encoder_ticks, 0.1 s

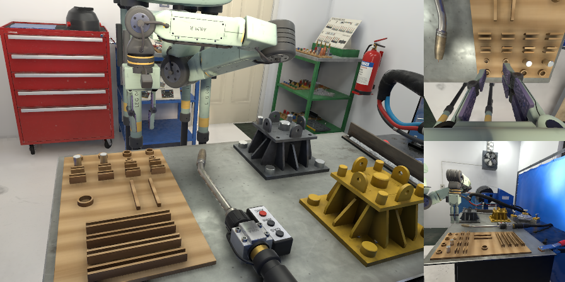R joints -37 110 68 131 61 93 -98, 491 -182 130, 0 1 -100, -1 -100 -1, 33. Torso joints 591. Base. Camera 1265 -314 432, -84 36 -40, 36 93 8
1624,3300,2825,3537,2740,3101,938,33,591,0,0,2048

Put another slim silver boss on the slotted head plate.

1738,3291,2876,3493,2783,3087,881,33,592,0,0,2048
